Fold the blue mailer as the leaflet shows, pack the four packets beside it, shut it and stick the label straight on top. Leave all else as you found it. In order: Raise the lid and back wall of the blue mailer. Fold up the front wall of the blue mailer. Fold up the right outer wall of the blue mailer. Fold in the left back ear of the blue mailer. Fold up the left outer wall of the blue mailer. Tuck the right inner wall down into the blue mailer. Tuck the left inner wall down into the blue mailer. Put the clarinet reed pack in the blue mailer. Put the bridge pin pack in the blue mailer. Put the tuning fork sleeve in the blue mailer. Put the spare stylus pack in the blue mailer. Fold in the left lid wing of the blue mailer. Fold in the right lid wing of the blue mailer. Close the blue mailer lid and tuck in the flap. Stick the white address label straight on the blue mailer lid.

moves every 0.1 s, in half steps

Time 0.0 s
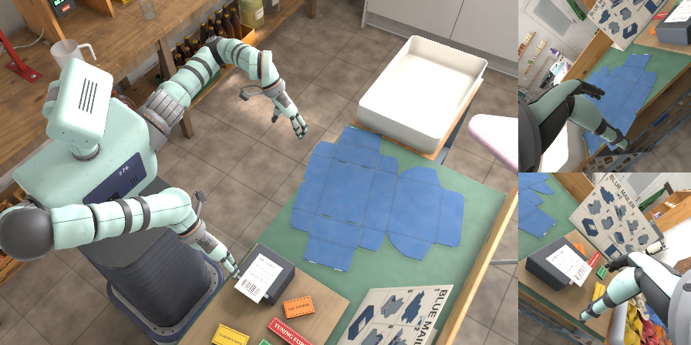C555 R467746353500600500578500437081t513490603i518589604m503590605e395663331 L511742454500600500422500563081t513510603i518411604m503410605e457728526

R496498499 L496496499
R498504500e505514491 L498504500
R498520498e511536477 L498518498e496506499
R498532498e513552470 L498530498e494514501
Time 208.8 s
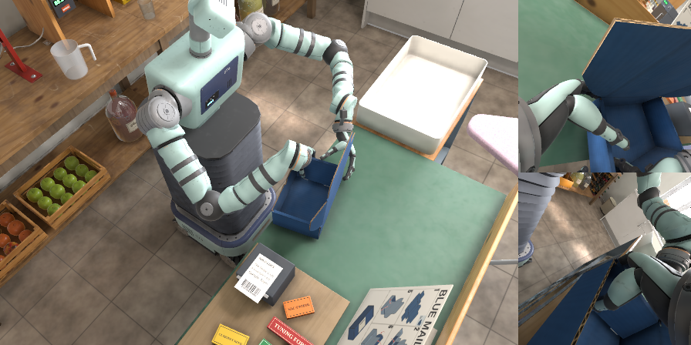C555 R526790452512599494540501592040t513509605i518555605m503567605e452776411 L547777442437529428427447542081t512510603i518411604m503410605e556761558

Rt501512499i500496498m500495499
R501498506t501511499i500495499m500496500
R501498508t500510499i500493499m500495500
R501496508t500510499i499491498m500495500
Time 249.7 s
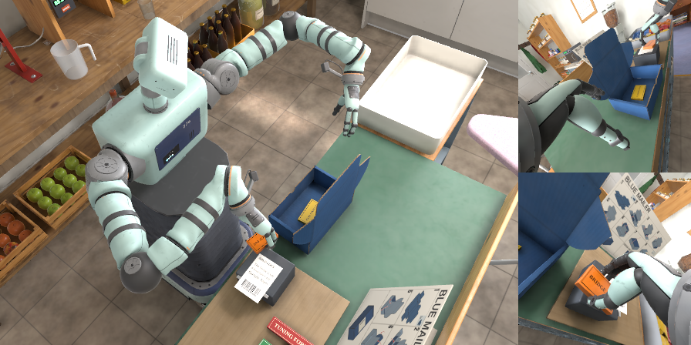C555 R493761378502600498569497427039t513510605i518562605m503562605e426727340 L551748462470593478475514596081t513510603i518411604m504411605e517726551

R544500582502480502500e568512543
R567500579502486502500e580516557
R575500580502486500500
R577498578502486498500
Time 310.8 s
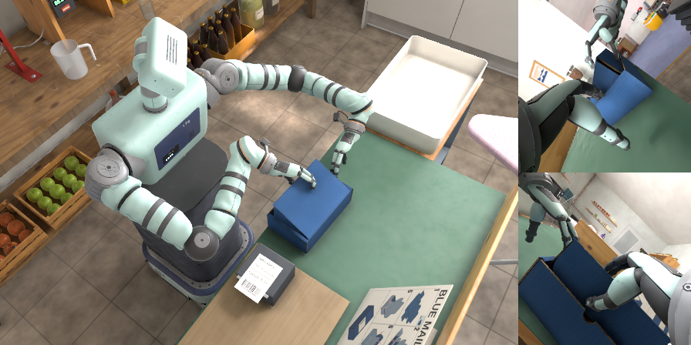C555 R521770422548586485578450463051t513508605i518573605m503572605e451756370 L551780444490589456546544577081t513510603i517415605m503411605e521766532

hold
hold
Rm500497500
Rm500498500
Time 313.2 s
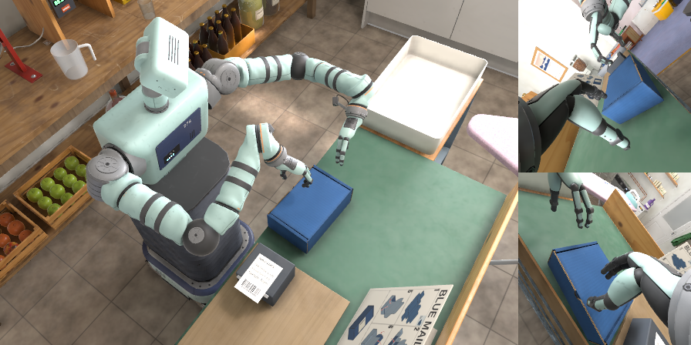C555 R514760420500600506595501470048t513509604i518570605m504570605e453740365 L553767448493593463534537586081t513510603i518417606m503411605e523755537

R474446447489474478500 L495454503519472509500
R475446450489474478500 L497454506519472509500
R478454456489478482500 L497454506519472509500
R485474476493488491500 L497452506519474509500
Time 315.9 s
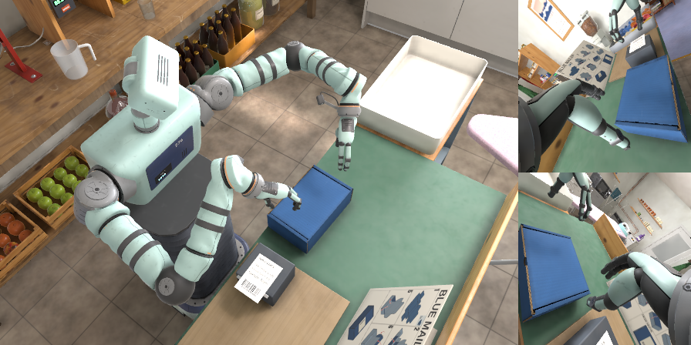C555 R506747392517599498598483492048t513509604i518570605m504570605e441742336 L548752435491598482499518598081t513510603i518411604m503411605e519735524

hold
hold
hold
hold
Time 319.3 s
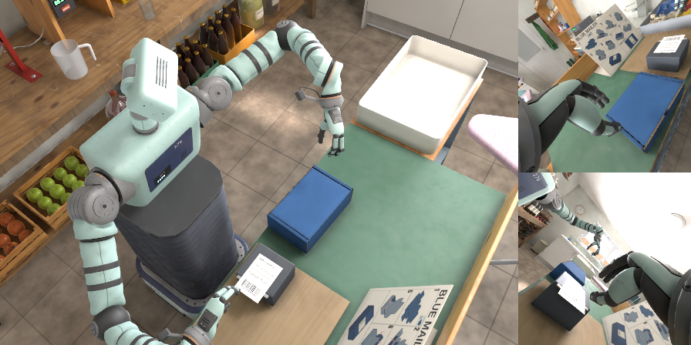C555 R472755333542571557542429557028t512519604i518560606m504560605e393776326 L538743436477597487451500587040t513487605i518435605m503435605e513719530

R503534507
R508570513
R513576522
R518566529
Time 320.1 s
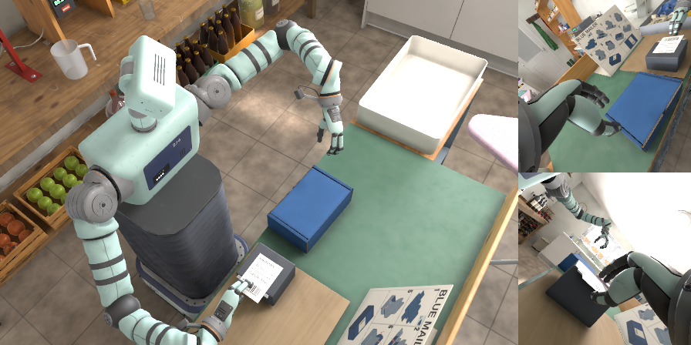C555 R479771343543571556541430558029t512519604i518560606m504560605e396786335 L537743437477597487451501587040t513487605i518435605m503435605e514719529

R501502492500500500500 L501500492
hold
R501502494502500500500
hold
hold
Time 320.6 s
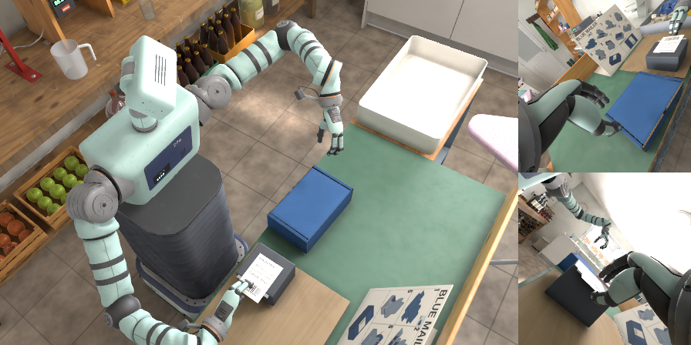C555 R479771343543571556541430558029t512519604i518560606m504560605e396786335 L537743437478597487451501587040t513487605i518435605m503435605e514719529

R499500494500500500500
R497494495
R494488497
R492486501
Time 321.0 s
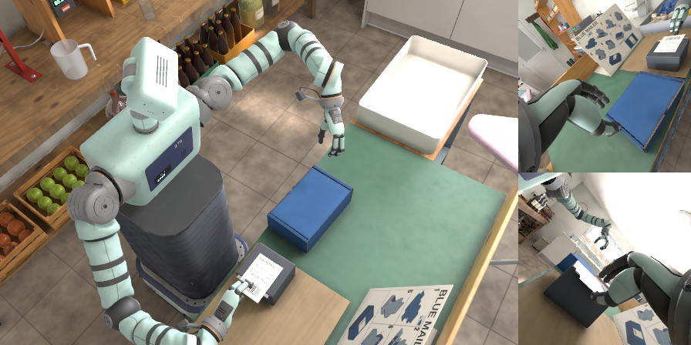C555 R479770342543571556541430558029t512519604i518560606m504560605e396786335 L538744436477597487451500587040t513487605i518435605m503435605e514719529

R491488503
hold
hold
hold
hold
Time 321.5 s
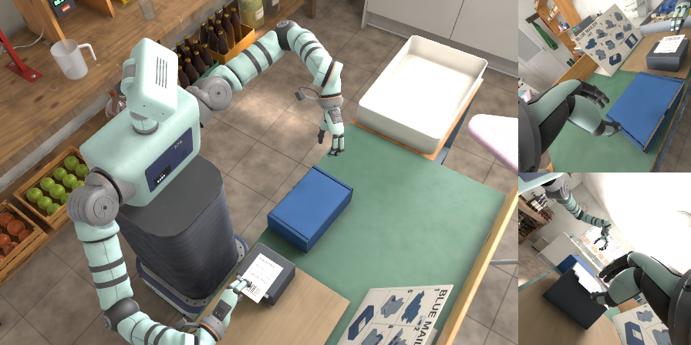C555 R478769342543571556541430558029t512519604i518560606m504560605e395786334 L538743436478597487451500587040t513487605i518435605m503435605e513719530

Re486486484
Re465464462
Re457448451
Re460440454
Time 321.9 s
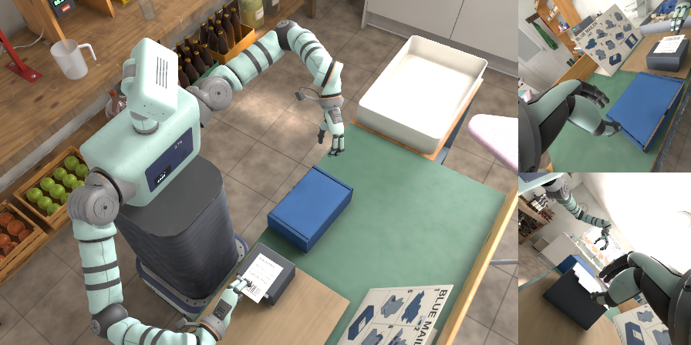C555 R478769343543571556541430558029t512519604i518560606m504560605e389779327 L538743436477597487451500587040t513487605i518435605m503435605e513719530

Re466436456
R498496502e473434462
R498498500e482446471
Re494472487
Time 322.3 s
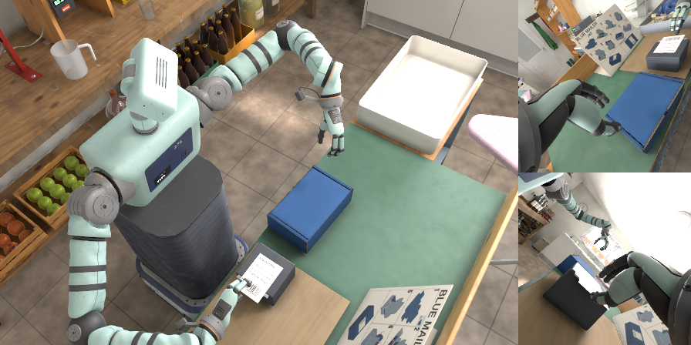C555 R478769343543571556541430558029t512519604i518560606m504560605e382766319 L538743436477597487451500587040t513487605i518435605m503435605e513719530

hold
hold
hold
R499510494502500500500e509514505
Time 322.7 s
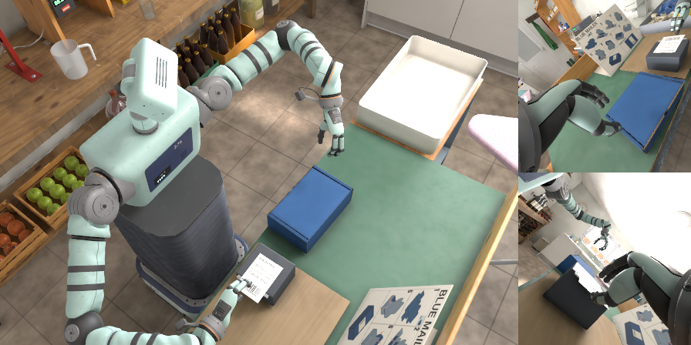C555 R478769342543571556541430558029t512519604i518560606m504560605e382765319 L538743436477597487451500587040t513487605i518435605m503435605e513719530

R502520486502500502500e516526513
R505516497502500502500e518526513
R508504511e517520511
R509500518e517516509
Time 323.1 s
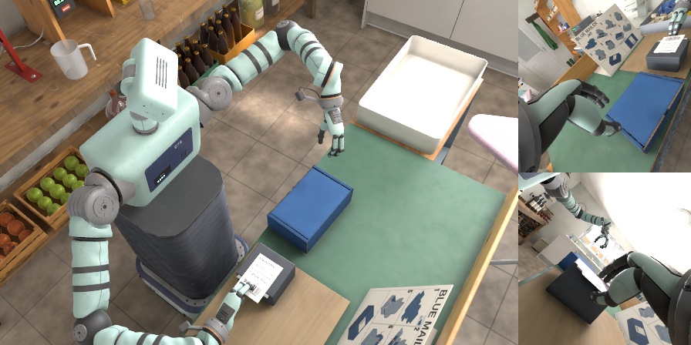C555 R480772342542571557542429557029t512519604i518560606m504560605e385770321 L538743436477597487451500587040t513487605i518435605m503435605e513719530

R510498516e515514508
R505498509
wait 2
Rt500503500i500496500m500497500
Rt500506500i500494500m500495500
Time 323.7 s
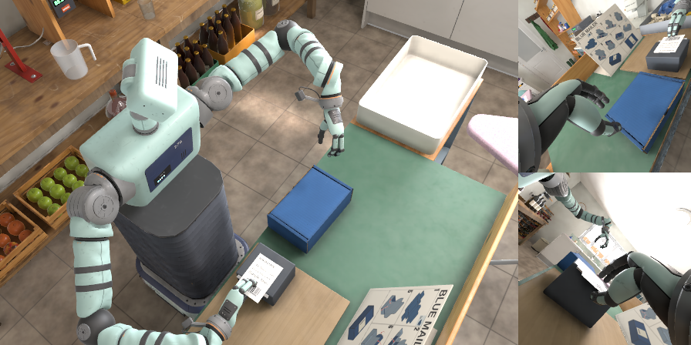C555 R481773344542571557542429557028t512519604i518559606m504559605e386771322 L538743436477597487451500587040t513487605i518435605m503435605e513719530

Ri500493500m500495500
Rt500505500i500493500m500495500
Rt500504500i500493500m500495500
Rt500504500i500493500m500495500
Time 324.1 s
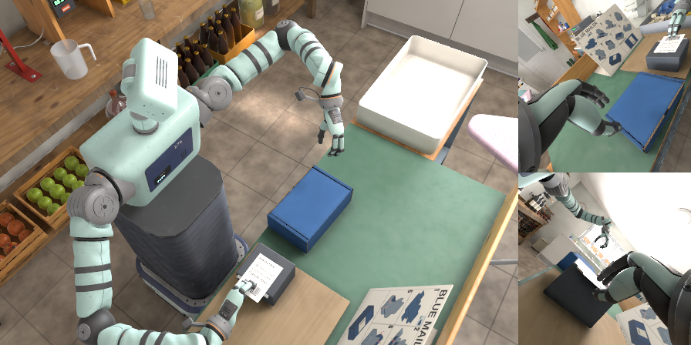C555 R481773344542571557542429557014t512525604i518551606m504553606e386771322 L538743436477597487451500587040t513487605i518435605m503435605e513719530

Rt500504500i500493500m500494500
Rt500505500i500493499m500494500
Rt500505500m500494500
Rt500506500i500497499m500494500
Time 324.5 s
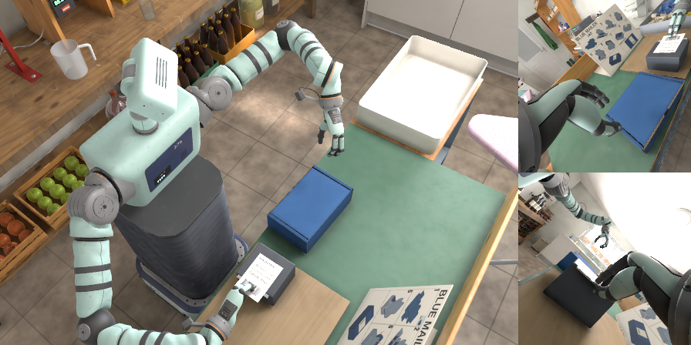C555 R481772344542571557542429557005t512528605i518545606m504546606e386771322 L538743436477597487451500587040t513487605i518435605m503435605e513719530

Rt501505498i500495498m500499499
Rt501509497i499493498m500498498
hold
Rm500497498
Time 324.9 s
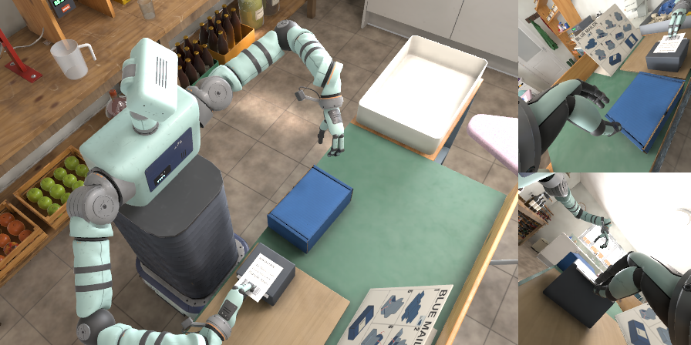C555 R481772344542571557542429557002t512530604i518544606m504546605e386771322 L538743436477597487451500587040t513487605i518435605m503435605e513719530

Rt501508497i499493497
Rt501509497i499492497
Rt501510497
Rt501510496i500491496m500497498
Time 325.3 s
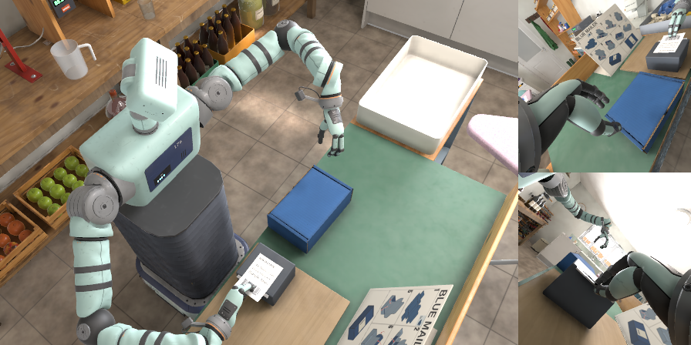C555 R481772344542571557542429557001t512531604i517544606m503545605e386771322 L537743436477597487451500587040t513487605i518435605m503435605e513719530

Rt502511496i500490496
Rt502512496i499489495m500496498
hold
Rt501513495i499487494m500495498
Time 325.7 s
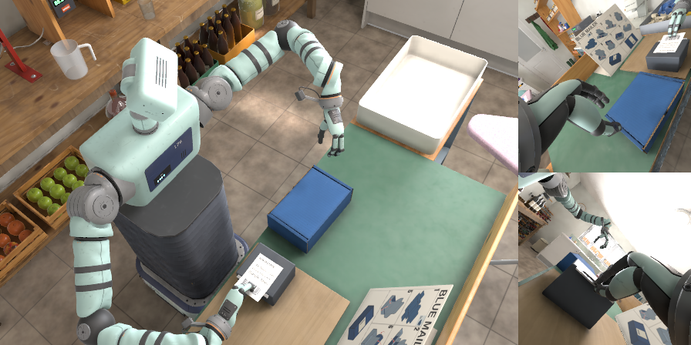C555 R481772344542570557542429557000t512532604i517544606m503545604e386771322 L538743436477597487451500587040t513487605i518435605m503435605e513719530

hold
R498500500t502515494i498486494
R491492493e502504502
R484480485t501518493i493486494m501495498e502506502
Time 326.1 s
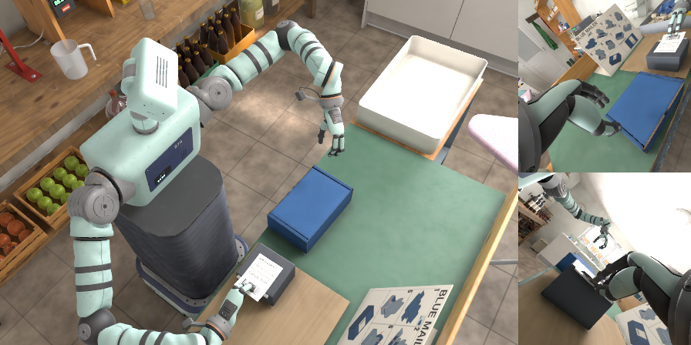C555 R481771344542570557542429557000t513533604i522543606m503544604e387772323 L538743436477597487451500587040t513487605i518435605m503435605e513719530

R479472479e504504503
R479470477e504500501
R483468481e505494497 L496496499
R486468484e507494497
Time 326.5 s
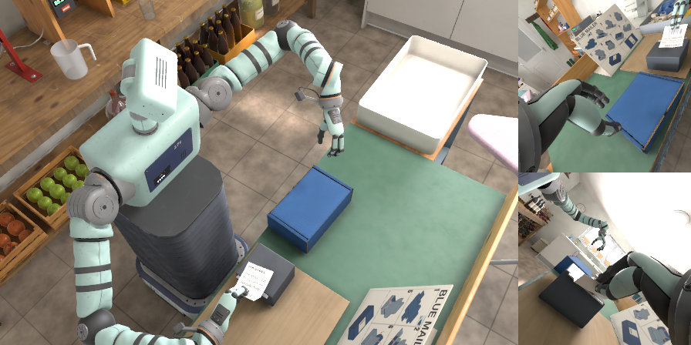C555 R477765339542571557542429557000t511534603i519540605m504544605e386772322 L537743435478597487451500587040t513487605i518435605m503435605e513719530

R488468486t504515493i497489494m500494497e508498499
R488466488e507492495
R493456495
R500444502
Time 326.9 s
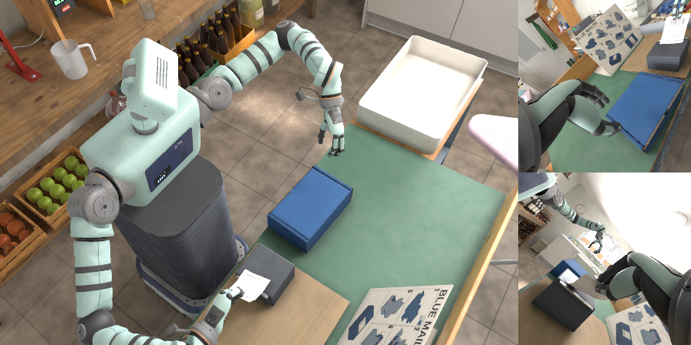C555 R475758336542571557542429557000t511534603i518540605m503544604e387770321 L538743436477597487451500587040t513487605i518435605m503435605e513719530

R501438506
R503438509e522480491
R503436509e529486496
R503442507e525482494
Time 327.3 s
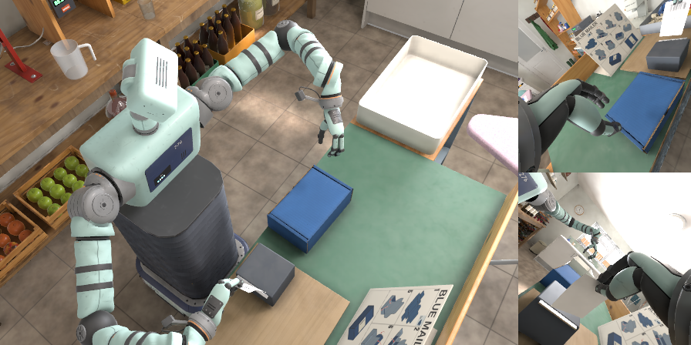C555 R476744338542571557542430557000t511534603i518540605m503544604e391765319 L538743436477597487451500587040t513487605i518435605m503435605e513719530

R501464504e515486496
hold
Rt506515494
hold
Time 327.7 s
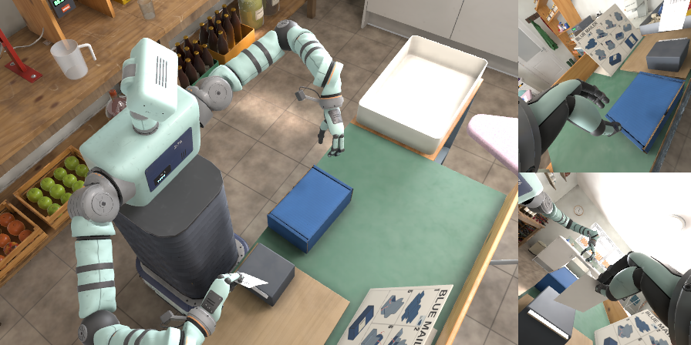C555 R477740338542571557542429557000t511534603i518540605m503544604e392763318 L538743436477597487451500587040t513487605i518435605m503435605e513719530

hold
B497506500
B492515500
B486526499
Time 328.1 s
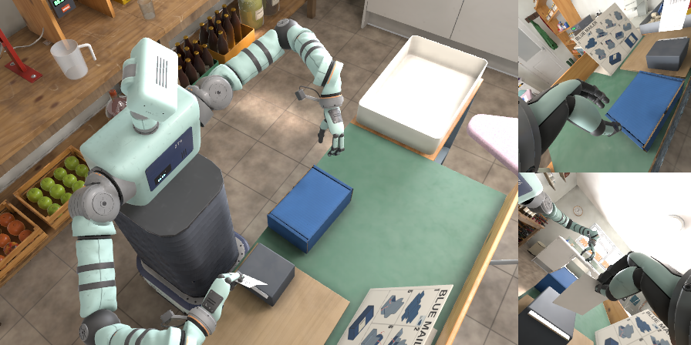C555 R477741340542570557542429557000t512534603i518540605m503544604e393763322 L538743437478597488451500587040t513487605i518435605m503435605e513719533

B480535499
R500492514 B476543498
B473550498
B471553498
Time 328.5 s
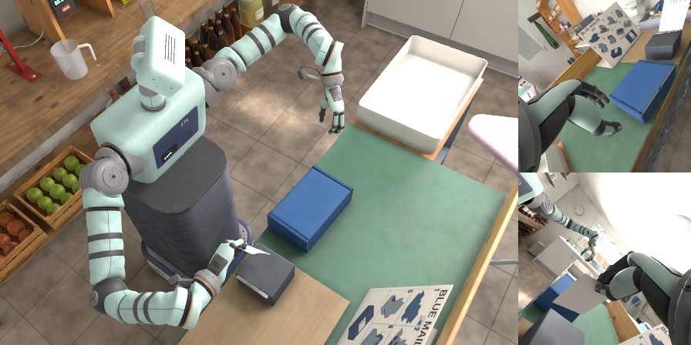C555 R479740362542571557542429557000t512534603i518540605m503544604e395763343 L540743459478597487452500588040t513487605i518435605m503435605e516718554

B470554498
B470554499
B472551499
B475546498
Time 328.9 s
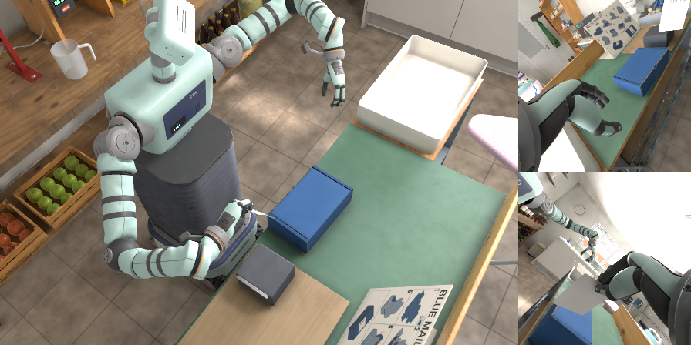C555 R482740389542571556543430557000t512534603i518540605m503544604e398763370 L544743486477597487452500588040t513487605i518435605m503435605e521719580

B478539498
B483530499
B489520500
B495509500
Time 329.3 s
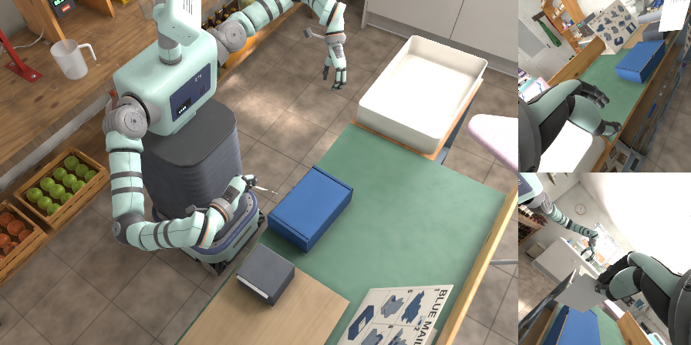C555 R484740404543571556543430557000t512534603i518540605m503544604e399763385 L547743501477596487453501588040t513487605i518435605m503435605e524719594

hold
hold
hold
hold
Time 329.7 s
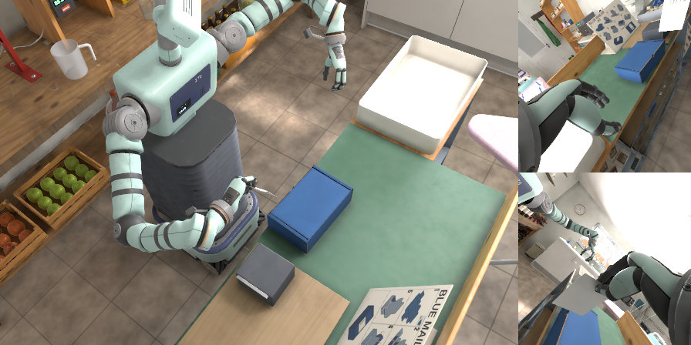C555 R484740403543571556543429556000t512534603i518540605m503544604e399763386 L546743500477597488453500588040t513487605i518435605m503435605e523719595

R508498511501514496500 L505502466495496507500
R520502513501530494500 L514510423492494513500
R527504508501536492500 L517512401492494515500
R525502506501536490500 L515512399492492515500
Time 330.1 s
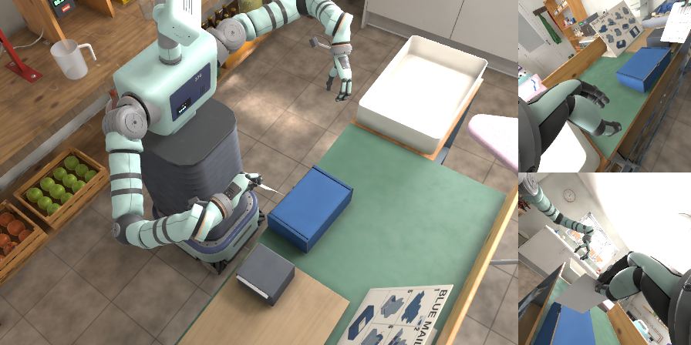C555 R489741406555569548550428548000t512534603i518540605m503544604e397768388 L549745487470594483450500586040t513487605i518435605m503435605e533728582

R523502510501534490500 L513512403492492513500
R520500515500534490500 L510510406490492513500
R522500515500536490500 L512510409490492515500
R524502514501536490500 L514510407490492515500
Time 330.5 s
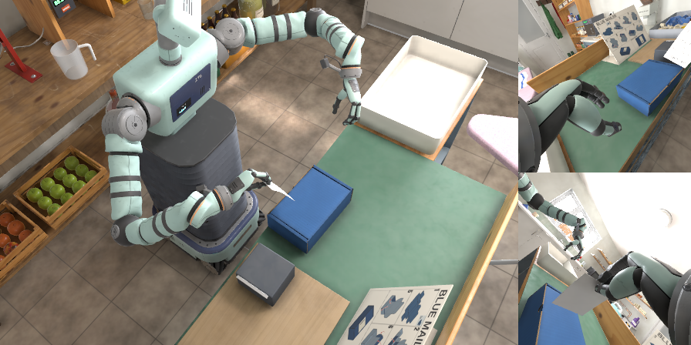C555 R495742407570564531555424534000t512534603i518540605m503544604e394773391 L552748466460588476445498584040t513487605i518435605m503435605e539735563

R526502512501536490500 L516512405490490515500
R526502512501534492500 L515512403490490513500
R524500516499534492500 L515512403490492513500
R524500516500536490500 L513512413492492513500
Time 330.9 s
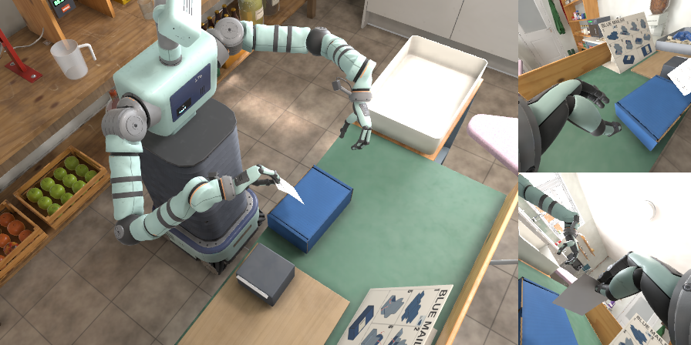C555 R501743409579560512557420518000t512534603i518540605m503544604e395778394 L556751444451581468441497581040t513487605i518435605m503435605e540739544

R526500516501536490500 L506506448493494507500
R528500516501536490500 L500500484496496501500
R528502516500536490500t507515493m501494496
R528504514499536492500
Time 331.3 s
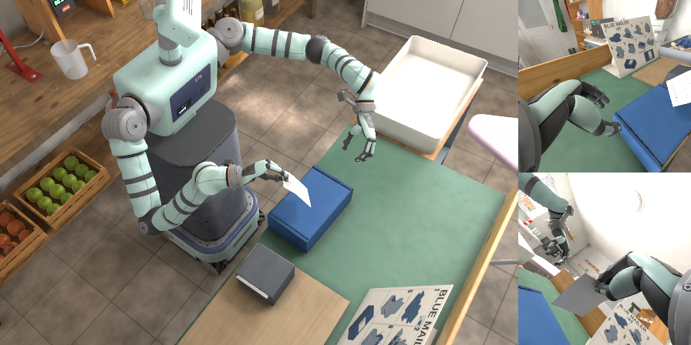C555 R508743411584553490553416503000t512534603i518540605m503544604e407791408 L557752437449579464439496579040t513487605i518435605m503435605e539740537

R528506514501536492500
R528508514501536492500e555536593
R528508512501536492500e544522582
R528510512501536492500e540514573
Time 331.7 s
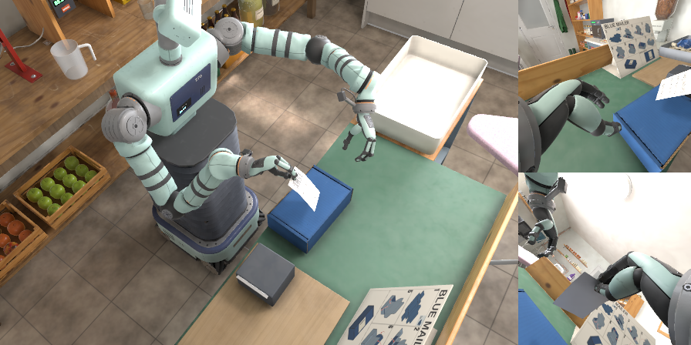C555 R514745413582548469547412488000t513534603i518541605m504543603e418799428 L557752437450579464439497579040t513487605i518435605m503435605e539740537

R528512514501536492500e536510570
R530516515501536492500t505515494m500496498e533506566
R530518513501536492500e531500561
R526518512501534494500e529496551
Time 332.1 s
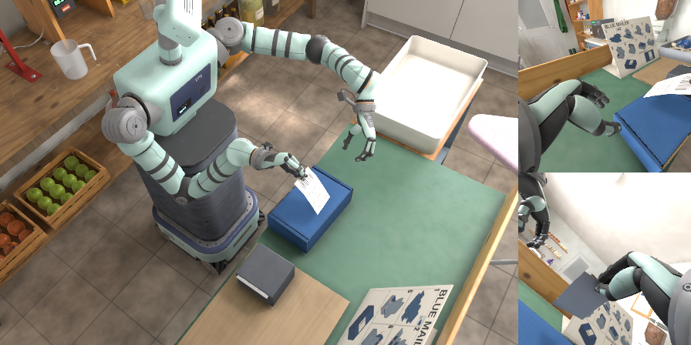C555 R521748415574544448536410476000t513534603i518541605m504543603e425800442 L557752437450579464439497579040t513487605i518435605m503435605e539740537

R515510510499520496500
R503500505498508498500
hold
hold
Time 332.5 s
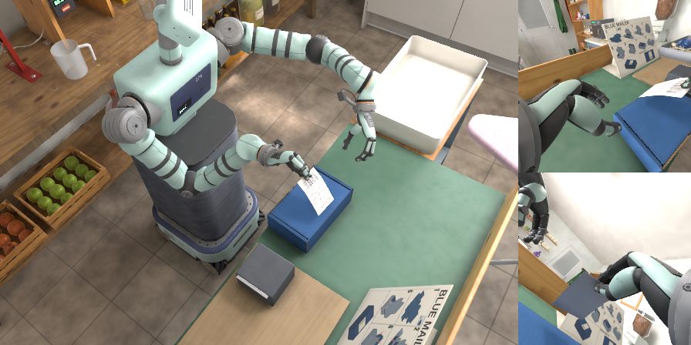C555 R523750416569542441532409473000t513534603i518541605m504543603e428800446 L557752437450579464439497579040t513487605i518435605m503435605e539740537

hold
hold
R498512500509500493500e493502495
R498528498516500486500e487506494
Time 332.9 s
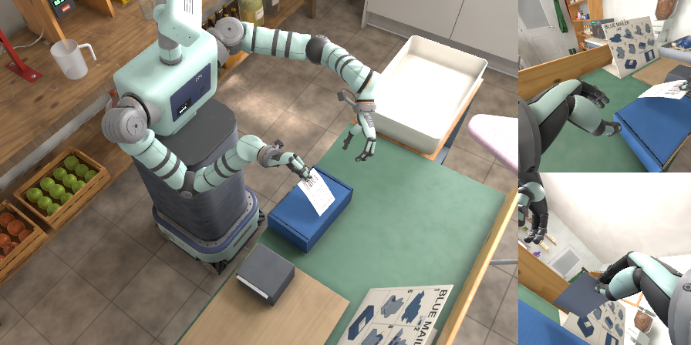C555 R523752416570542443529409469000t513534603i518541605m504543603e427800446 L557752437450578464439497579040t513487605i518435605m503435605e539740537

R496536497514502488500e481508489
R494536501509502493500e480508483 L496496499
R489532506e477506478
R484528510e475506476 L492498497500500498500
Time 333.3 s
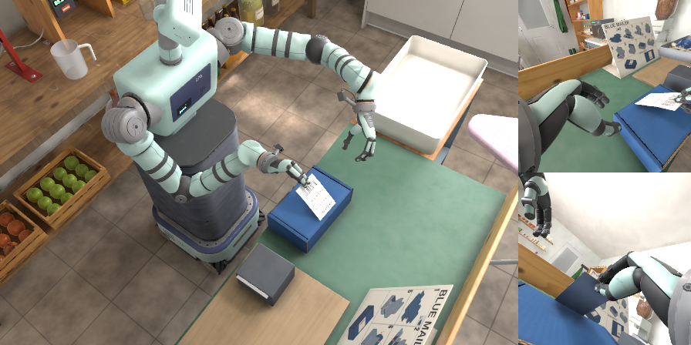C555 R522760417572542444524410464000t513534603i518541605m504543603e422802443 L557752437450579464439497579040t513487605i518435605m503435605e539740537

R484524510e478504474 L471512475497496491500
R484526510e480504475 L446526453494492485500
R487528508e480502475 L438530444492490483500
R487528508e482500475 L439528446492490483500
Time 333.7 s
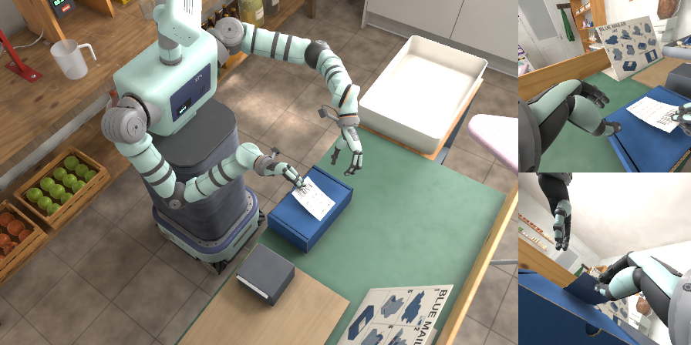C555 R519767419572542444524410464000t513534603i518541605m504543603e417803438 L547759427461582458434507575040t513487605i518435605m503435605e538743535

R489528508e483498475 L460516470494494489500
R491528507e487498476 L485502492
R495516505e492498485
hold
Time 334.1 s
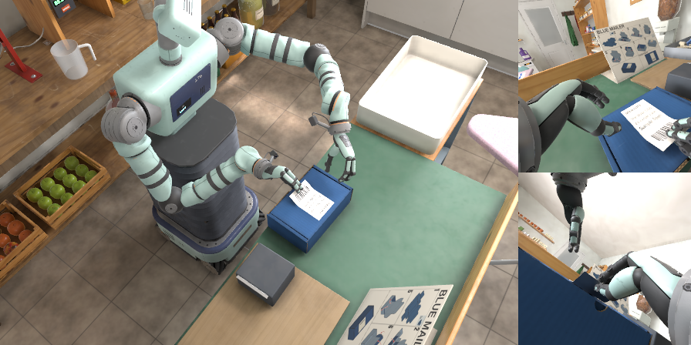C555 R518772420572542444524410464000t513534603i518541605m504543603e414803433 L544760424464582456433511574040t513487605i518435605m503435605e538745533

hold
Rt504515494i498487494m500496499
hold
hold
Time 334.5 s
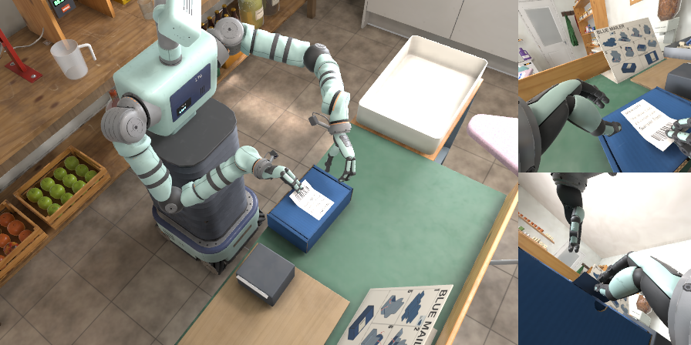C555 R518772420572542445525410464000t513534603i519540605m504543604e414803433 L544760424464582456433510574040t513487605i518435605m503435605e538745533

L498498502
R498494500
L498498502
R498496502
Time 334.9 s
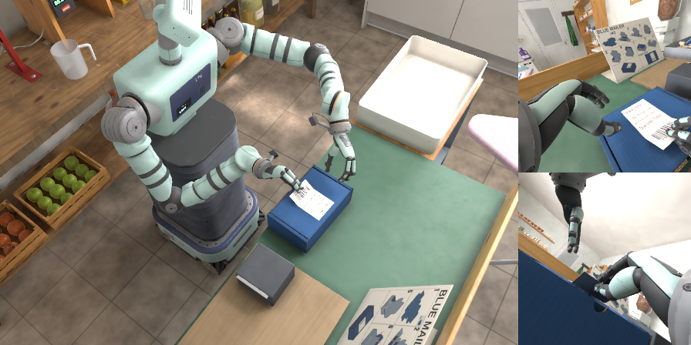C555 R518772420572542445525410464000t513533603i519540605m504543604e414803433 L544760424464582456433510574040t513487605i518435605m503435605e538745533

hold
L498496502
hold
L484504485
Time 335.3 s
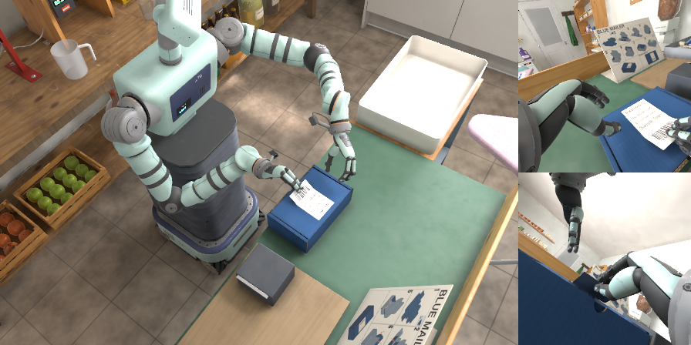C555 R518772420572542444525410464000t513533603i519540605m504543604e414803433 L544760424464582456433510574040t513487605i518435605m503435605e538745533

L462518458
L445528437500502498500
L440530430
L453528448
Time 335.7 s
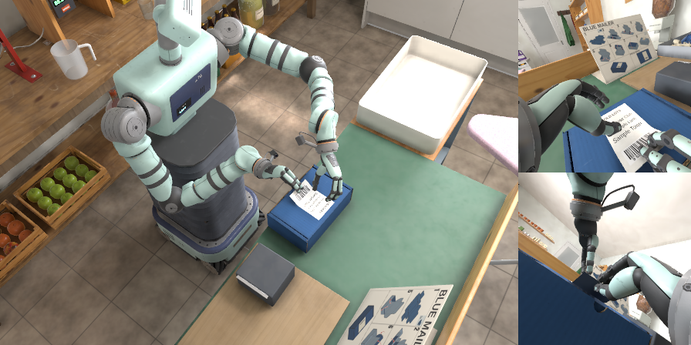C555 R518772420572542445525410463000t513533603i519540605m504543604e414803434 L533767411464583457434510575040t513487605i518435605m503435605e534748522

L475526478500500500500
L492526497
L498524502
L500524502
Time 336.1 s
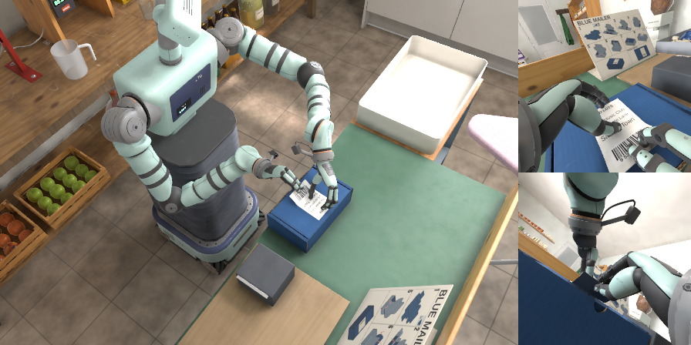C555 R518772420572542445525410463000t513533603i519540605m504543604e414803433 L531773409464582457434510575040t513487605i518435605m503435605e532752519

L500524502
L498522502
Lt498499500
L498520500t497500500
